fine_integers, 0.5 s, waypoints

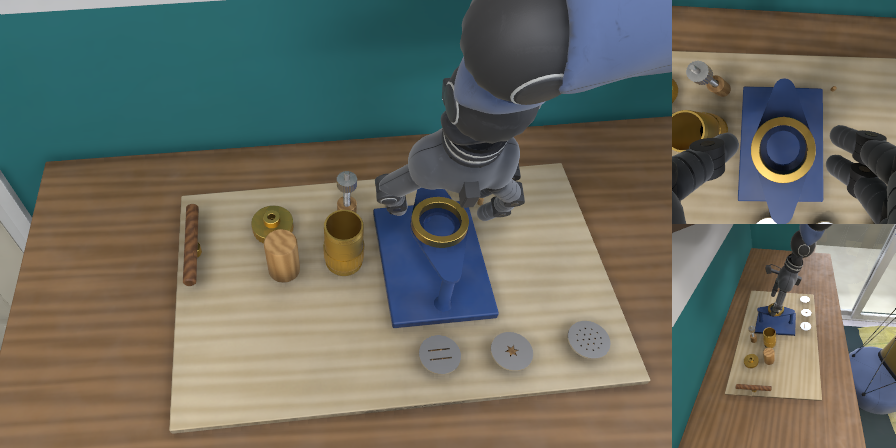R 799 -243 930, 29 -14 -95, -40 -92 1, 85, tips 0 -55 176, 15 53 178, -15 53 178. Camera 424 88 1551, 53 -26 -81, -46 -89 -1
79941,-24331,93018,29628,-6192,4873,8454,0,-5452,17642,1517,5252,17802,-1517,5252,17802

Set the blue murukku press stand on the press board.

80030,-24498,88185,29619,-6179,4900,7543,0,-4952,17642,1517,4753,17802,-1517,4753,17801
